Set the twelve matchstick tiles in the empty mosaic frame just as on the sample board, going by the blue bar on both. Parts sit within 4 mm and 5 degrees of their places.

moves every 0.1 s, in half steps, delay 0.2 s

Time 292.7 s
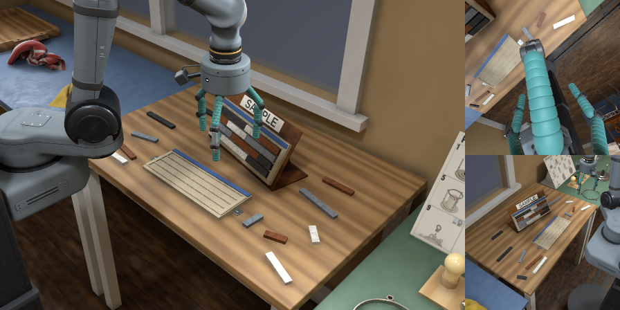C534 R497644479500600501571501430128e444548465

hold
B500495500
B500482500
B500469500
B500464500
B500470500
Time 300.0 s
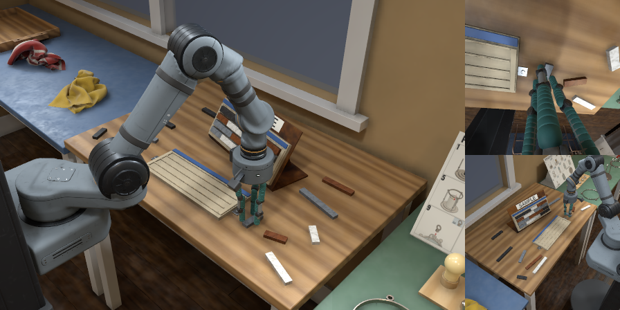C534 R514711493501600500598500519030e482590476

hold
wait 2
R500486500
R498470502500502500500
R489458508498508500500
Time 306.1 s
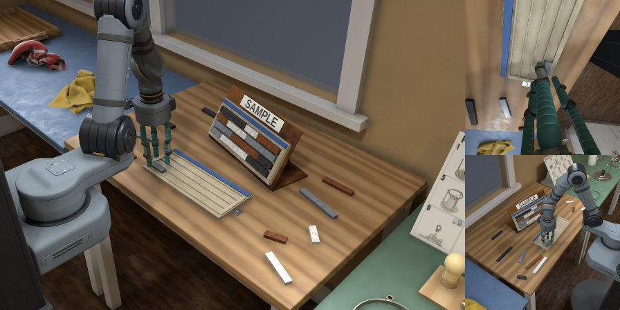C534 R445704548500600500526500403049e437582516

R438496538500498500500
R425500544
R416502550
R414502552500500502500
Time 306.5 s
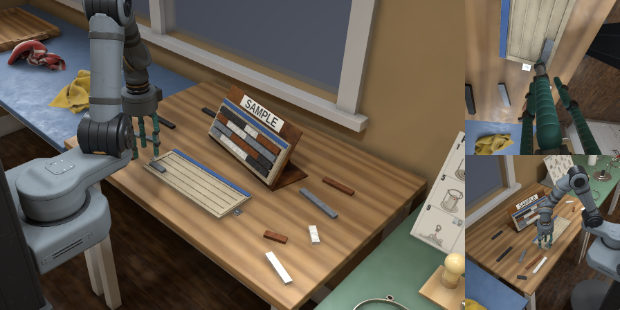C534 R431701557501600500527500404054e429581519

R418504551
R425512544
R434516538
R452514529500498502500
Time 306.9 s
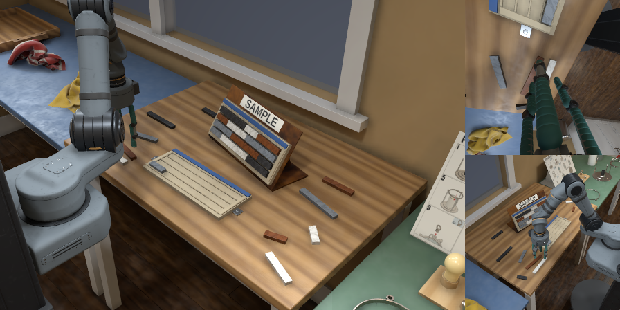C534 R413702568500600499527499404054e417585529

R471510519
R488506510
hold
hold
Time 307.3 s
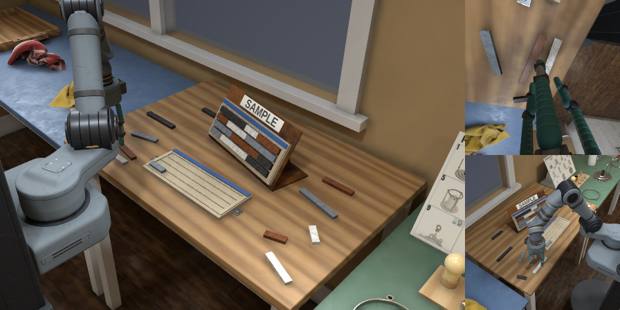C534 R405705572500600499528499404054e413587533

hold
hold
hold
hold
R501512492502500500488
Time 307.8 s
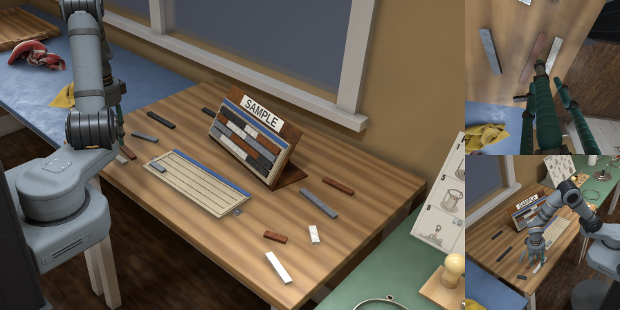C534 R405705572499600499528500404054e413587533

R499524484
R500526488
R499522496
R500516500
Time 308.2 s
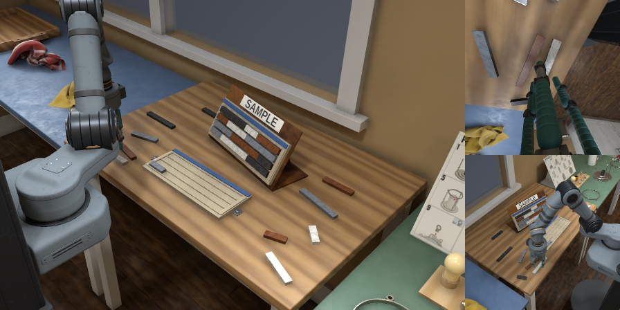C534 R405709570500600500528500404042e412588534

R500510500
hold
hold
R500500500500500500477
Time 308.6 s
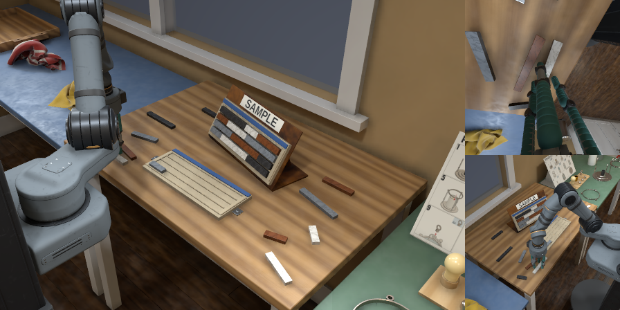C534 R405711570500600500528500404042e412589536

hold
hold
hold
hold
hold
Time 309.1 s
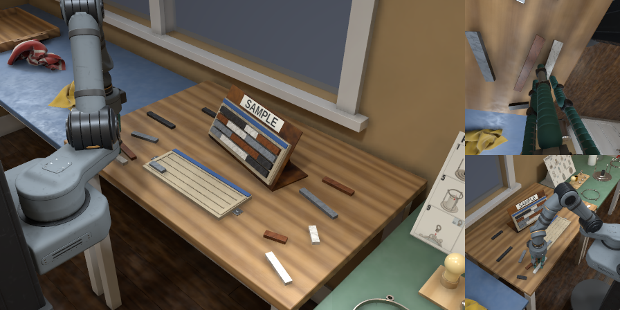C534 R405711570500600500528500404030e412589536

hold
hold
R500486500
R504468499
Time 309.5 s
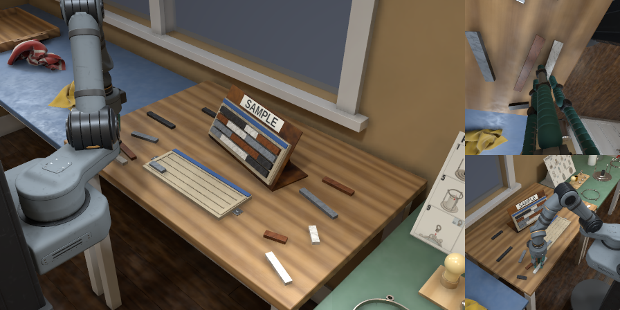C534 R405711570500600500528500404029e412589536

R515456491
R529456481
R547470467
R562484458
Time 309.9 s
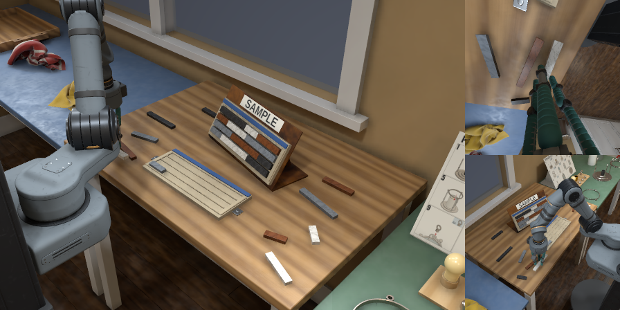C534 R408703568500600501528501404029e415585529

R574494450
R579498445498502498500
R581500443
R581500443
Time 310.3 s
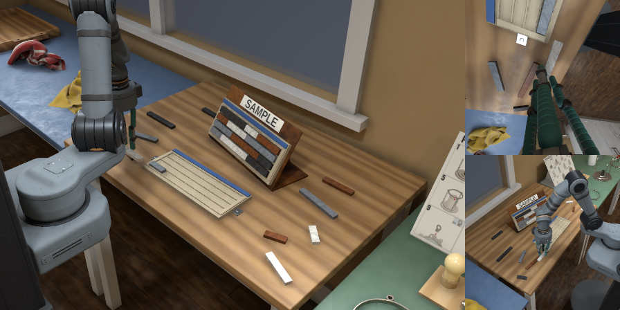C534 R424701557500600500527501404029e425581520

R581500443
R581500445
R581502443498500500500
R579504445
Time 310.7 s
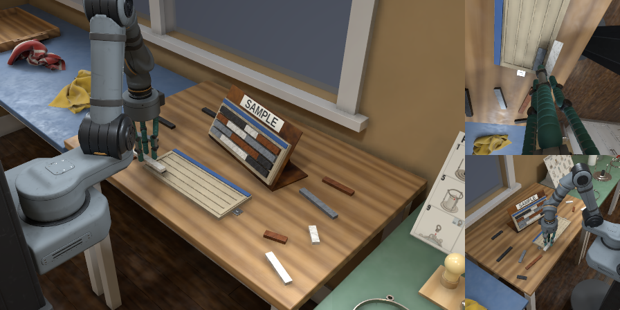C534 R442701545500600500527500404029e436579511

R572510450
R562516458
R545514469
R529510481
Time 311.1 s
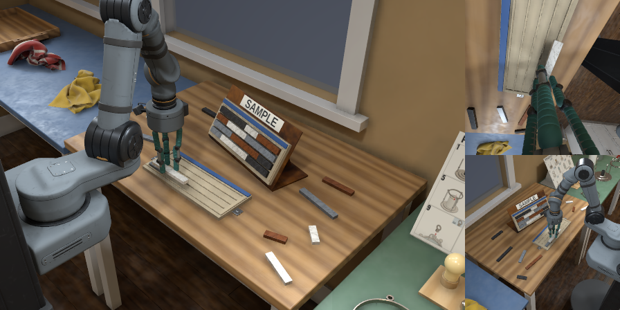C534 R457703535499600500527500404029e444579505

R515504491
R504502497
hold
hold
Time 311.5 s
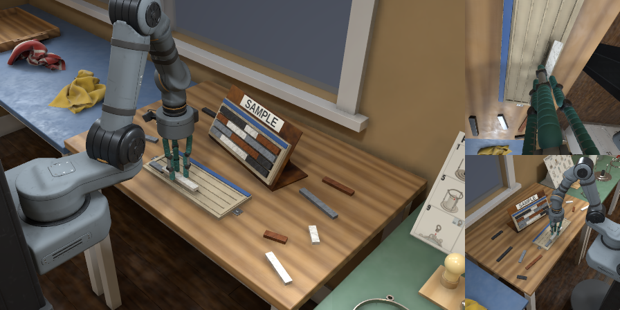C534 R463705531500600500527500404029e449580504

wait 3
R498504502500502500500
R499508504
R499510504
R499510504
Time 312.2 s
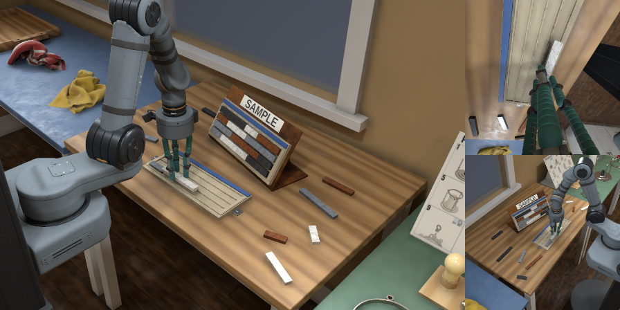C534 R463705532500600500526500404029e449581505

R498508502
R498508500
hold
hold
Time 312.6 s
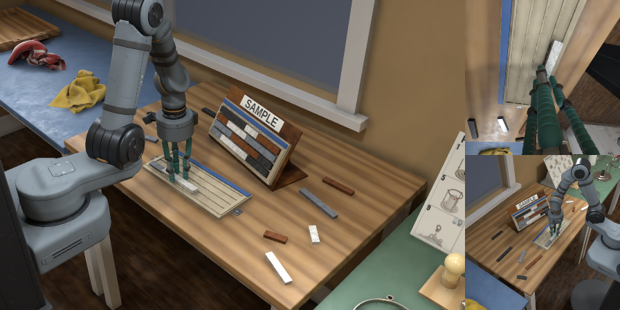C534 R462707532500600500526500404029e450582507

hold
R500500500500500500510
hold
hold
hold
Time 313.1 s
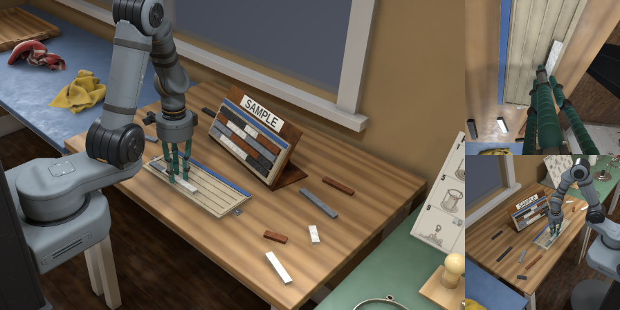C534 R462708532500600500526500404030e450582508

hold
hold
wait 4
R500484500
R500470502
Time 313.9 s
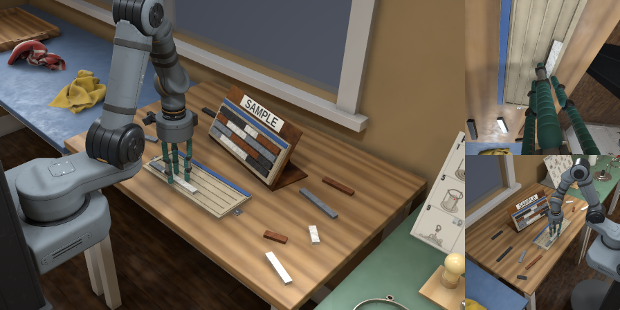C534 R462708532500600500526500404039e450582508

R497468515502500500500
R490474536504500497500
R487484561506500497500
R484496578506500497461
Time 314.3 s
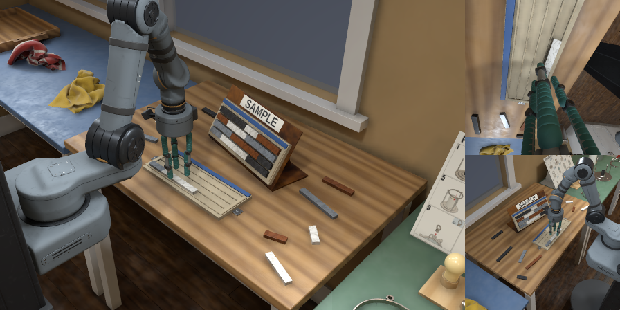C534 R462702535500600501526501404039e446579504

R486502592508502497500
R490500603511502496500
R493500607511500494500
R499500606511500494500
